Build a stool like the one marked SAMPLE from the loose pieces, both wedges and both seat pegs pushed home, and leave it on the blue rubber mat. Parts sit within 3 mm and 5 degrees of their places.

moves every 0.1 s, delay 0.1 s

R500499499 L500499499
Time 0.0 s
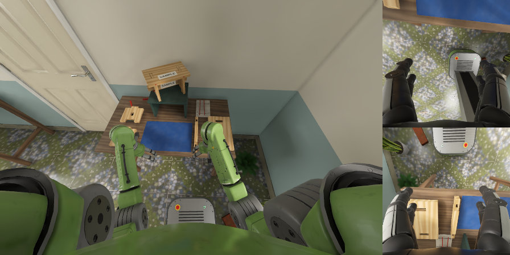C556 R526674322500600500400500499126t518426647i518574647m482574647r482426647e552631253 L434674318500600500600500501126t518574647i518426647m482426647r482574647e455629246

Lt500502499i500498499m500498499r500502499
Lt500510495i500490495m500490495r500510495
Lt500519488i500480489m500480489r500520489
Lt500523483i500476484m500476484r500524484
R501500499 Lt500518485i500481486m500481486r500519486
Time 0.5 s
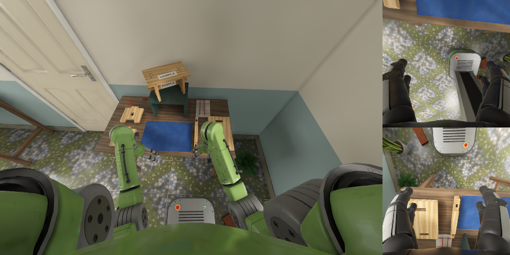C556 R526674322500600500400500498126t518426647i518574647m482574647r482426647e552631253 L434674318500600500600500501126t518592636i518409637m482409637r482591637e455629246

Lt500509491
Li500495496m500495496r500505496
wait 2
Rt500498499i500503499m500503499r500497499
Rt500490495i500510495m500510495r500490495
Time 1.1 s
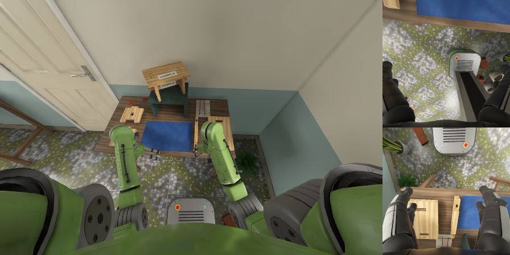C556 R526674322500600500400500498126t518426647i518574647m482574647r482426647e552631253 L434674318500600500600500501126t518600627i518398629m482398629r482602629e455629246

Rt500481488i500520489m500520489r500480489
Rt500477483i500524484m500524484r500476484
Rt500482485i500520486m500520486r500480486
hold
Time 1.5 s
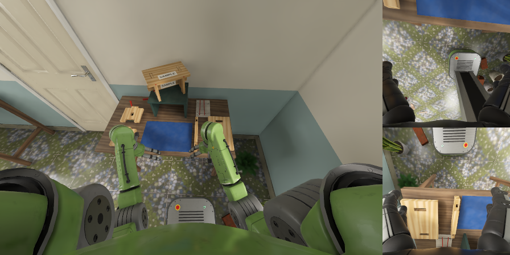C556 R526674322500600500400500498126t518402630i518597633m482597633r482403633e552631253 L434674318500600500600500501126t518600627i518398629m482398629r482602629e455629246

hold
hold
hold
R500502499 L501502499
R500509499e500509500 L501509499e500509500
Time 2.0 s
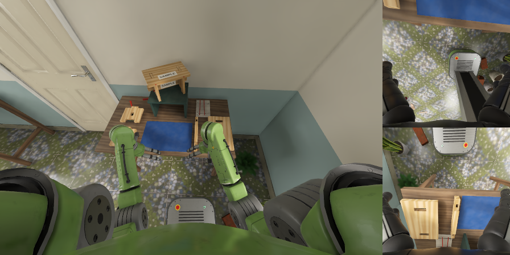C556 R526674322500600500400500498126t518399627i518602629m482602629r482398629e552632253 L434674318500600500600500501126t518600627i518398629m482398629r482602629e455629246

R500518499e500518499 L500518499e500518500
R500525499e500524499 L500525499e500524499
R500526499e500525499 L500526499e500524499
R500525499e500525499 L501525499e500524499
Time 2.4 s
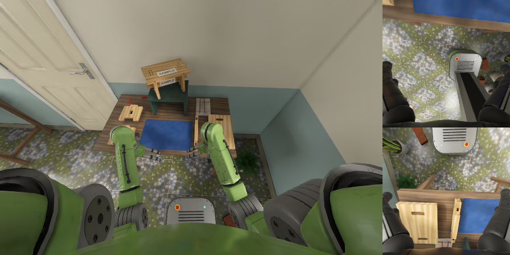C556 R526675322500600500400500498126t518399627i518602629m482602629r482398629e552631253 L434675318500600500600500501126t518600627i518398629m482398629r482602629e455628246

R500522499e500524500 L500522499e500524500
R501517499e500521500 L500517499e500522501
R501509499e500513500 L500509499e500514501
hold
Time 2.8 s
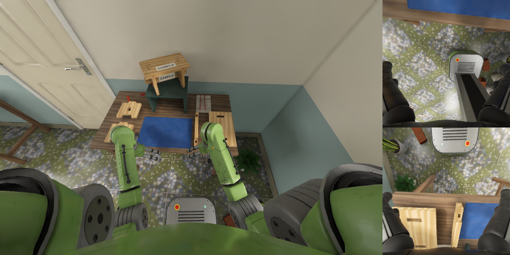C556 R526674322500600500400500499126t518399627i518602629m482602629r482398629e552632253 L434674318500600500600500501126t518600627i518398629m482398629r482602629e455629246

R500499499
hold
hold
R508501502t500502501i500498501m500498501r500502501 L505501506t500498502i500502501m500502501r500498501
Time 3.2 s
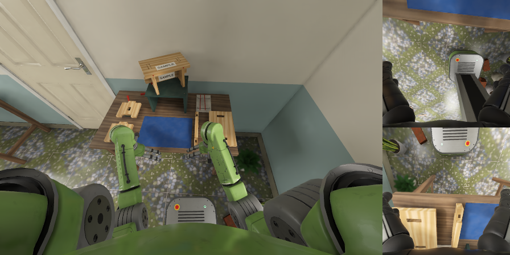C556 R526674322500600500400500498126t518399627i518602629m482602629r482398629e552632253 L434674318500600500600500501126t518600627i518398629m482398629r482602629e455629246

R518501506t500507506i500492505m500492505r500508505 L511503514t500497502i500503502m500503502r500497502
R534502512t500512510i500487508m500487508r500513508 L522506525t500490507i500514510m500514510r500486510
R547503518t500512510i500488508m500488508r500512508 L531508531t500499501i500501501m500501501r500499501
R556503521t500512509i500489507m500489507r500511507 L538510523t500493505i500512508m500512508r500488508
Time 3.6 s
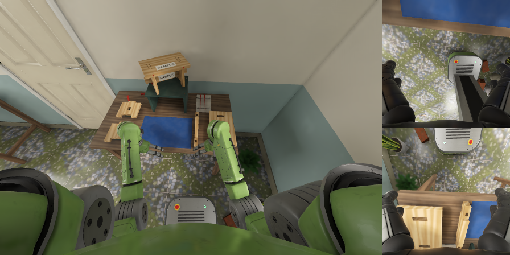C556 R538675327500600500400500498126t518410636i518591636m482591636r482409636e553631254 L442677327500600499600500501126t518594632i518407635m482407635r482593635e454629253

R559503522t500512508i500490507m500490507r500510507 L538510510t500502499i500497497m500497497r500503497
R560503522t500511507i500487508m500487508r500513508 L528507500t500496503i500505503m500505503r500495503
R560503521t500510506i500487507m500487507r500513507 L516503497t500503498i500494496m500494496r500506496
R561502522t500508503i500486504m500486504r500514504 L506501497i500496497m500496497r500504497
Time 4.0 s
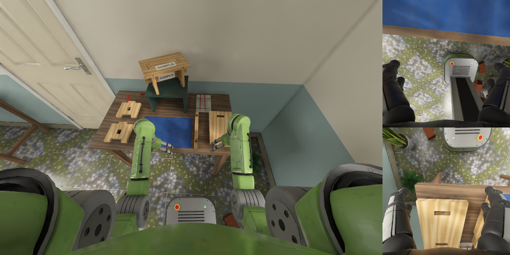C556 R562677336499600499400499498126t518423645i518578645m482578645r482422645e555631261 L453680329499600500600501501126t518593633i518408636m482408636r482592636e455629253

R560502522t500507501i500488502m500488502r500512502
R558503522t500506500i500489500m500489500r500511500
R554503520t500504500i500488500m500488500r500512500
R541501515t500505500i500488500m500488500r500512500
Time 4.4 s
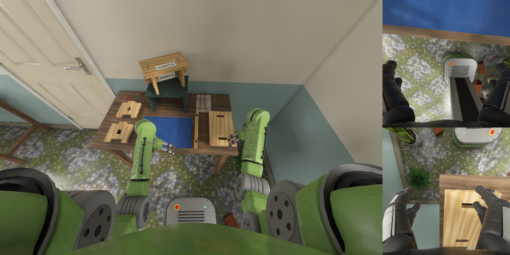C556 R583678344499600499400499498117t518431647i518564646m482564646r482436647e560629271 L454680329500600500600500501126t518595631i518404633m482404633r482596633e455629253

R526500509t500509500i500488500m500488500r500512500
R512499504t500510500i500488500m500488500r500512500
Rt500510500i500488500m500488500r500512500
Rt500509500i500488500m500488500r500512500
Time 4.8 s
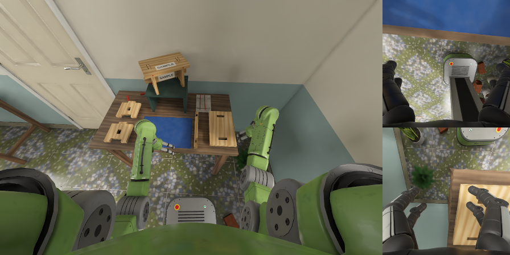C556 R593679348500600500400500498088t518443647i518547646m482547646r482453646e565627277 L454680329500600500600500501126t518596631i518404632m482404632r482596632e454629253

Rt500509500i500488500m500488500r500512500
Rt500509500i500488500m500488500r500512500
Rt500510500i500488500m500488500r500512500
Rt500510500i500495500m500495500r500505500
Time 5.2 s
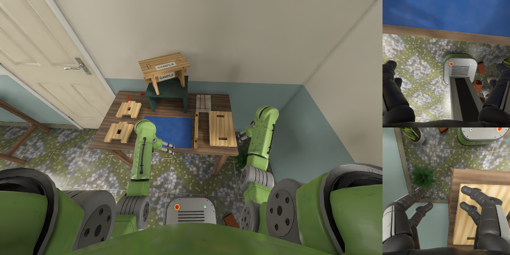C556 R593679348500600500400500498066t518453647i518535646m482535646r482465647e565628277 L454680329500600500600500501126t518596631i518404632m482404632r482596632e455629253

Rt500510500i500495500m500495500r500505500
Rt500512500i500497500m500497500r500503500
Rt500505500i500498500m500498500r500502500 B500501500
Rt500511498i500482496m500482496r500518496 B503506499
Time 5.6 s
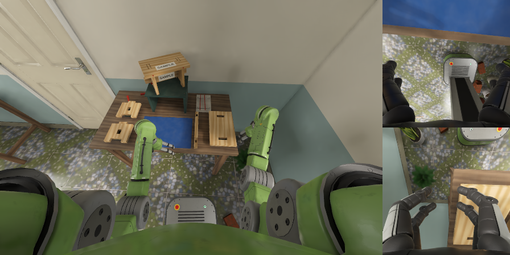C556 R593679348500600500400500498047t518466647i518529647m482529647r482471647e565628277 L454680329500600500600500501126t518596631i518404632m482404632r482596632e455629253

Rt500503500i500499500m500499500r500501500 B507515498
Rt500507498i500492498m500492498r500508498 B512525497
R496499501t500500501i500508502m500508502r500492502 B516534497
B520542496
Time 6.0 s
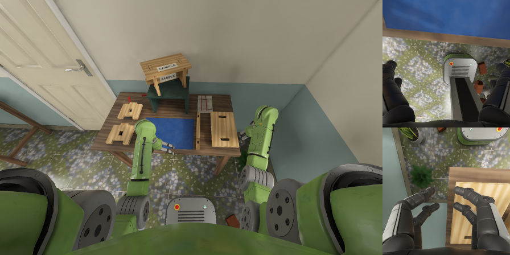C556 R591679348500600500400500498033t518473646i518522645m482522645r482478645e564628277 L452680330499600500600501501126t518596631i518404632m482404632r482596632e454629253

B523549495
B526555494
Ri500501500m500501500r500499500 B529560493
B530563493
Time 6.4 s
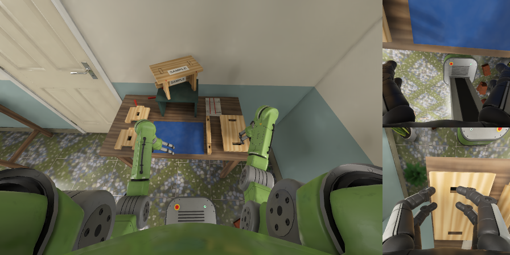C556 R592679348500600500400500498040t518472647i518528647m482528647r482472647e564628277 L453680329500600500600500501126t518596631i518404632m482404632r482596632e454629253

B531565493
B531565493
B531564493
B529561494
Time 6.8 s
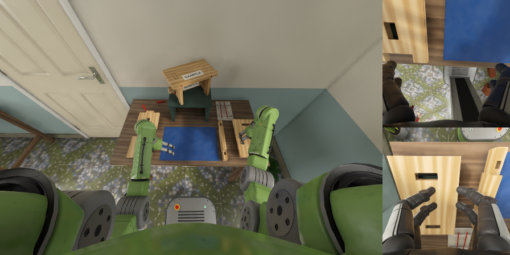C556 R593679348500600500400500498040t518472647i518528647m482528647r482472647e565628277 L454680329500600500600500501126t518596631i518404632m482404632r482596632e455629253

B526556494
B524550494
B521544495
B517536496
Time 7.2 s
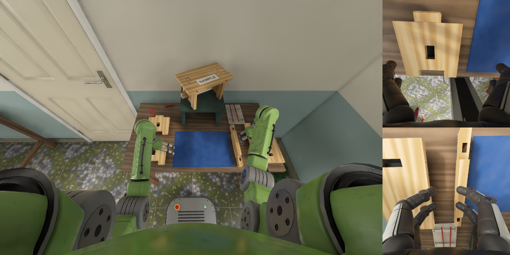C556 R593678348500600500400500498040t518472647i518528647m482528647r482472647e566628276 L454680329500600500600500501126t518596631i518404632m482404632r482596632e456629252

B512527497
B508517498
B504508499
hold
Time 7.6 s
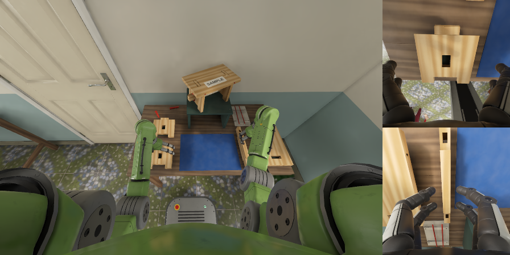C556 R594678347500600500400500498040t518472647i518528647m482528647r482472647e567628276 L455680329500600500600500501126t518596631i518404632m482404632r482596632e456629252

hold
hold
hold
hold
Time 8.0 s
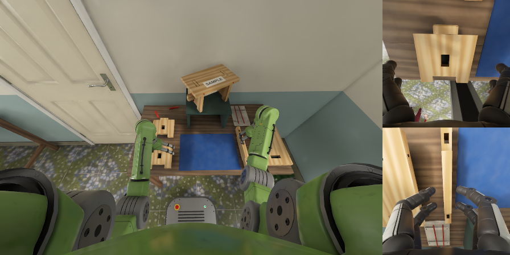C556 R592679348500600500400500498040t518472647i518528647m482528647r482472647e564628277 L453680329500600500600500501126t518596631i518404632m482404632r482596632e454629253

hold
hold
hold
hold
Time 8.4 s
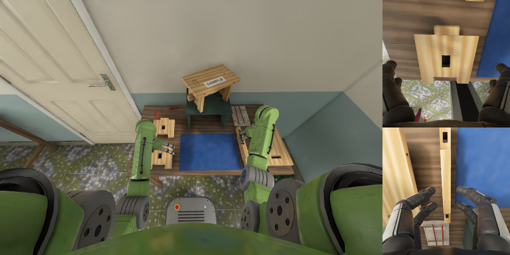C556 R593679348500600500400500498040t518472647i518528647m482528647r482472647e565628277 L454680329500600500600500501126t518596631i518404632m482404632r482596632e455629253

R499509499 L499509499
R498520499 L497521499
R497530498 L497530499
R498532499 L498532498
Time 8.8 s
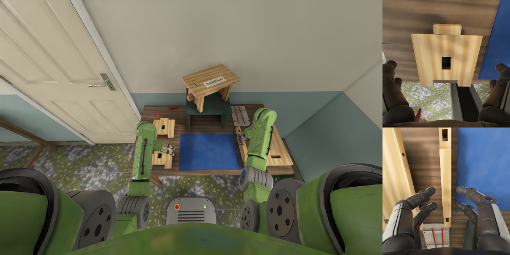C556 R592686348500600499400500498040t518472647i518528647m482528647r482472647e565630276 L453687329500600499600500501126t518596631i518404632m482404632r482596632e455632253

R499527499 L499527498
R500519498 L499520498
R500511498 L500512499
R500507499 L500507499
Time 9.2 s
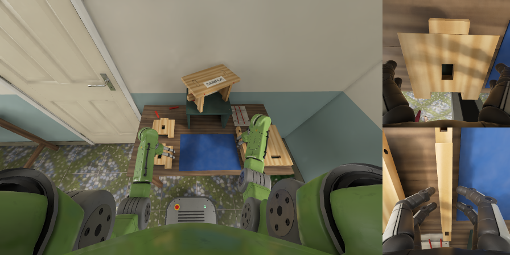C556 R592695347500600499400500498040t518472647i518528647m482528647r482472647e564632276 L453696329500600500600500501126t518596631i518404632m482404632r482596632e455634252

hold
hold
R499499499
hold
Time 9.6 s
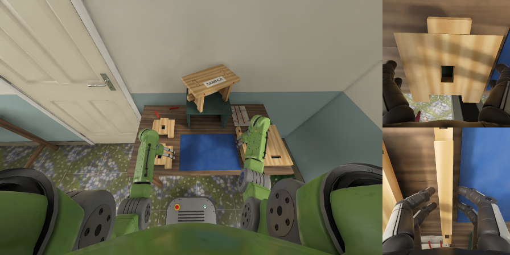C556 R592696348500600500400500499040t518472647i518528647m482528647r482472647e564633276 L453697329500600500600500501126t518596631i518404632m482404632r482596632e455634252

hold
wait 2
R500498498 L499499499
hold
hold
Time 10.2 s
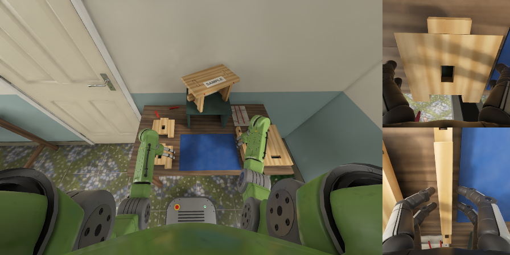C556 R592696347500600500400500498040t518472647i518528647m482528647r482472647e564633275 L452697329500600500600500501126t518596631i518404632m482404632r482596632e455634252

hold
Rt500506500i500494500m500494500r500506500 Lt500495504i500506503m500506503r500494503
Rt500512500i500488500m500488500r500512500 Lt500490508i500511507m500511507r500489507
Rt500505498i500493498m500493498r500507498 Lt500489509i500512508m500512508r500488508
Rt500516494i500477491m500477491r500523491 Lt500498501i500505503m500505503r500495503
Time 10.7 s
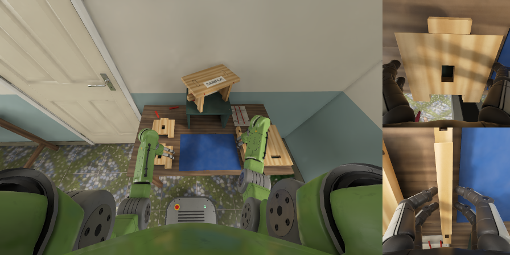C556 R592696347500600500400500498023t518480647i518520647m482520647r482480647e564633275 L453697329500600500600500501126t518589637i518412638m482412638r482589637e455634252

Rt500501500i500497500m500497500r500503500 L499500498t500487505i500522508m500522508r500477509
R499499500t500507498i500490497m500490497r500511497 Lt500474508i500543510m500543510r500456511
Rt500519493i500473488m500473488r500527488 Lt500466510i500554509m500554509r500444511
Rt500531483i500458473m500458473r500542473
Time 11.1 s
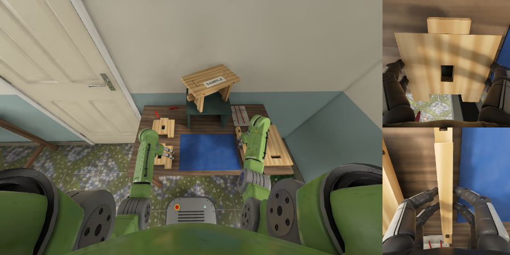C556 R592696347500600500400500498019t518482646i518517645m482517646r482482646e564633276 L453697329500600500600500501126t518587637i518417640m482417640r482587638e455634252

Rr500542472
Rt500528485i500461476m500461476r500540475
Rt500526486i500463477m500462477r500538477
Ri500463478m500463478r500537478
Rt500525487 Lt500468510i500550509m500550509r500447511
R499496499i500464479m500464479r500536479 L499498501t500472509i500544509m500544509r500453511
R499490499 L499494505t500476508i500539509m500539509r500459511
